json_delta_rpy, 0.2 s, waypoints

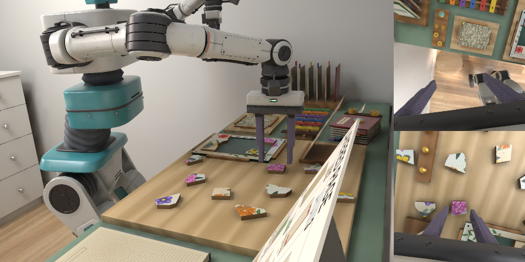R 563 -236 853, 0 0 -100, -97 23 0, 58. L 370 328 1054, 0 0 -100, 0 -100 0, 128. Base. Camera 518 -1116 1203, -16 94 -30, 99 15 -7

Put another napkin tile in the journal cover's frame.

{"right": {"position": {"x": -0.3, "y": 0.1, "z": -1.4}, "rotation": {"roll": 0.0, "pitch": -0.1, "yaw": 0.3}}, "left": {"position": {"x": 0.0, "y": -0.1, "z": 0.0}}}
